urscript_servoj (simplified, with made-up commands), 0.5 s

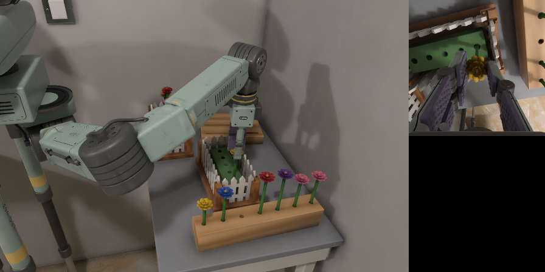R joints 66 109 -75 102 -68 100 -126, 684 -88 179, 0 1 -100, -22 -97 -1, 25. Torso joints 604. Camera 432 -716 662, 21 81 -55, 97 -23 3
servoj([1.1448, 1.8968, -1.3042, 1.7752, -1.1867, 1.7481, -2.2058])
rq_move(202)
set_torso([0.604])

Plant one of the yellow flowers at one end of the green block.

servoj([1.1485, 1.8762, -1.3245, 1.7947, -1.2067, 1.7274, -2.2007])
rq_move(208)
